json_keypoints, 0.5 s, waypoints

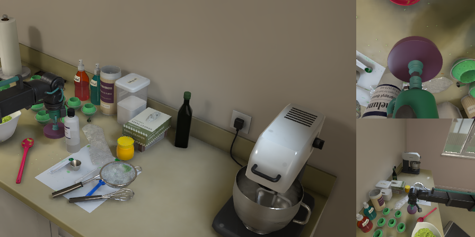R 579 490 63, -1 0 -100, -18 98 0, 0. Camera 654 -818 948, 25 81 -54, 97 -23 9
{"arm": {"points": [579.3, 490.0, 182.6, 580.5, 479.9, 62.7, 576.9, 499.6, 62.6]}}

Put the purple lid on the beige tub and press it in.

{"arm": {"points": [624.6, 553.5, 296.8, 662.3, 578.1, 185.1, 658.0, 597.1, 189.6]}}
